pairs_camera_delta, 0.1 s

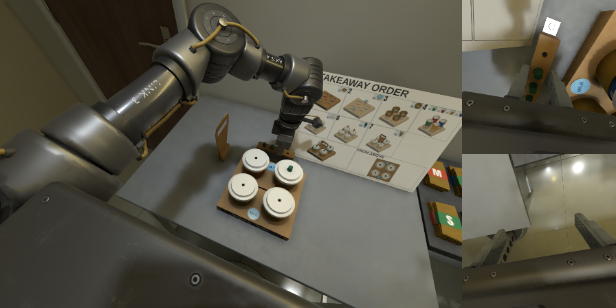R 578 196 250, 0 61 80, 92 31 -24, 110. L 181 -21 681, 0 61 80, -32 76 -57, 33. Base. Head 23 53. Camera 1378, 0 -61 -80

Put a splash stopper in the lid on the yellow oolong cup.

R: position x=+0 y=+0 z=+0 | L: position x=+0 y=+0 z=+0 rotation rx=+0.0 ry=-0.2 rz=+0.1 | base forward=+0 left=+0 turn_left=+0.0
